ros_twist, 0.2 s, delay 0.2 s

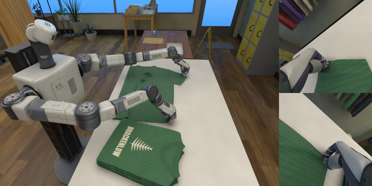R 664 172 15, 0 0 -100, 96 28 0, 0, tips 13 47 121, 20 56 125, 4 57 125, -12 52 122, -28 54 109. L 645 673 20, 0 1 -100, -93 -36 0, 0, tips 13 -53 123, 22 -49 125, 3 -50 126, -12 -47 122, -28 -49 109. Base. Camera 816 -496 711, -35 72 -60, 91 41 -3

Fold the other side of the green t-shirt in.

right_twist: {linear: {x: 0.000, y: 0.000, z: 0.003}, angular: {x: 0.00, y: 0.00, z: 0.00}}
right_gripper: {position: 0.000}
right_thumb: {thumb_x: 0.000, thumb_y: 0.000, thumb_z: 0.000}
right_index: {index_x: 0.000, index_y: 0.000, index_z: 0.000}
right_middle: {middle_x: 0.000, middle_y: 0.000, middle_z: 0.000}
right_ring: {ring_x: 0.000, ring_y: 0.000, ring_z: 0.000}
right_little: {little_x: 0.000, little_y: 0.000, little_z: 0.000}
left_twist: {linear: {x: -0.001, y: 0.000, z: 0.022}, angular: {x: 0.00, y: 0.00, z: 0.00}}
left_gripper: {position: 0.000}
left_thumb: {thumb_x: 0.000, thumb_y: 0.000, thumb_z: 0.000}
left_index: {index_x: 0.000, index_y: 0.000, index_z: 0.000}
left_middle: {middle_x: 0.000, middle_y: 0.000, middle_z: 0.000}
left_ring: {ring_x: 0.000, ring_y: 0.000, ring_z: 0.000}
left_little: {little_x: 0.000, little_y: 0.000, little_z: 0.000}
cmd_vel: {linear: {x: 0.000, y: 0.000}, angular: {z: 0.00}}
